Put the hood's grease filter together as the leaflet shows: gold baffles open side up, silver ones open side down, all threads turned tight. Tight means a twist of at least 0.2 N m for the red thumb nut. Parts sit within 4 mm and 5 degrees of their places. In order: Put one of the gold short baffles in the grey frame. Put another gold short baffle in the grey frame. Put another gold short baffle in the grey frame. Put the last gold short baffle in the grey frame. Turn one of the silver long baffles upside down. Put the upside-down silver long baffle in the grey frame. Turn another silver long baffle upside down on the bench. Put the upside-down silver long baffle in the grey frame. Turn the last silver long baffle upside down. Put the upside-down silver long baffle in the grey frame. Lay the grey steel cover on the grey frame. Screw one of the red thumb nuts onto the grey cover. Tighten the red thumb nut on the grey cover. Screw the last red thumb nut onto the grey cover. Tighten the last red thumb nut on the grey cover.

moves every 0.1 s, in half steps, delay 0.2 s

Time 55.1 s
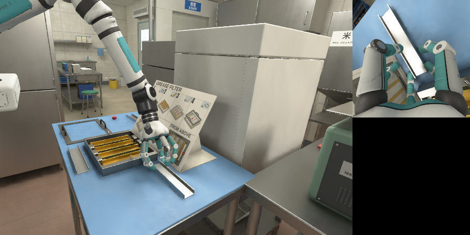C518 R487591403529587460448550569068t500458646i538488646m526533646r473533646l463488646e413452417

R488478513m498502500
R480462522r503500499
R475448529m497500499
R475432532r503499499
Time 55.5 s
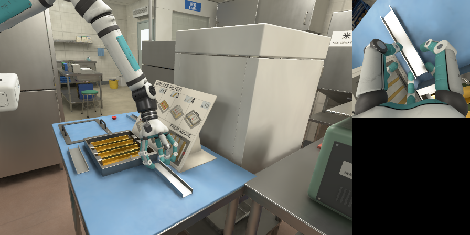C518 R486588405529587460448550569073t500457646i541487646m527537647r473537647l459487647e410449418

R475422532
R478412527500500500500m497499499
R484406519m496499499r503498499
R495406504m496498499
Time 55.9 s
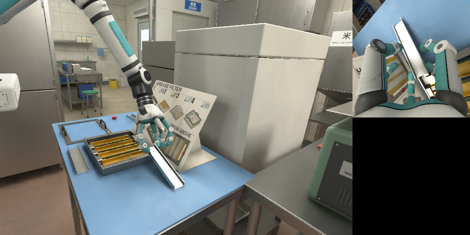C518 R481576411530587460448550569073t500457646i541487646m527537647r474537647l459487647e403440420

R507412486
R524426464r504498499
R539442446m496498499
R548464430500500500500
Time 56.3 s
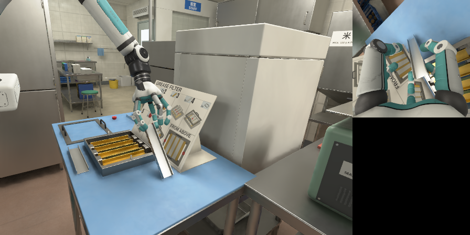C518 R480557413530586460448550569073t500457646i541487646m526536647r474536647l459487647e392430418

R555480422
R558494420m496498499
R559504418
R558516420m495498500r504499500
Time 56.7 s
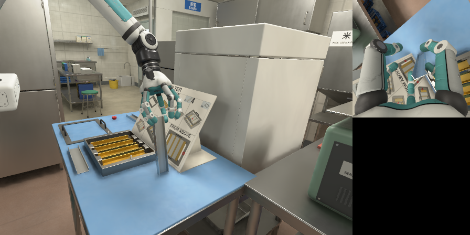C518 R490548399530587460448550569072t500457646i541487646m526536646r474535646l459487647e393430411

R555526419
R552538425r505499500
R548550430r505500500
R545562438m495500500
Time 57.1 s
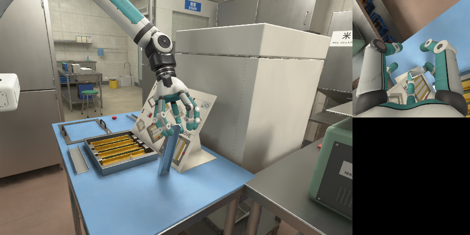C518 R503551382529587460448550569070t500456646i541487646m526534646r474534646l459487647e402437405

R540570445m495500499
R529580457m495500499
R520586470
R508586488m495500499
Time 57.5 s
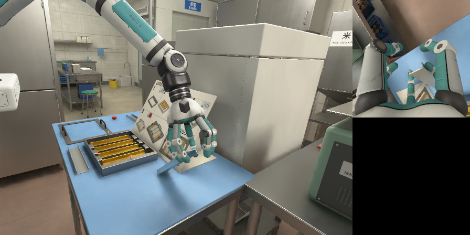C518 R513564368529587460448549570071t500456646i541487646m526535647r474535647l459487647e412450398

R500580500r506500499
R494566508
R491552511
R491532511
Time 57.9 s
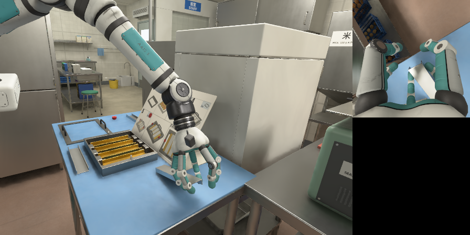C518 R516583364529587460448550569071t500456646i541487646m526535647r474535647l459487647e420463396

R492518509m494499499
R494506505
Rr506499498
hold
